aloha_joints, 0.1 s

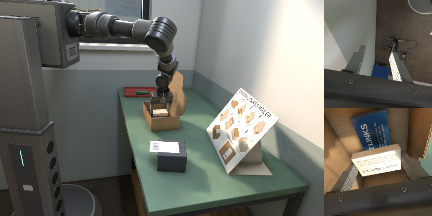R joints 86 122 -128 115 -36 -7 56, 145 -601 912, 27 7 -96, -32 95 -2, 85. L joints 121 -13 -114 117 -72 28 -50, 364 68 1123, 1 42 -91, -98 -16 -8, 50. Torso joints 858. Base. Camera -993 -642 1407, 92 3 -38, 5 -100 6
[2.112, -0.221, -1.981, 2.041, -1.261, 0.492, -0.872, 0.45, 1.499, 2.128, -2.239, 2.008, -0.625, -0.119, 0.972, 0.77, 0.858, 0.000, 0.000, 0.000]

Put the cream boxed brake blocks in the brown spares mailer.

[2.112, -0.220, -1.982, 2.041, -1.261, 0.492, -0.872, 0.45, 1.544, 2.102, -2.336, 1.968, -0.568, -0.129, 0.948, 0.74, 0.857, 0.000, 0.000, 0.001]
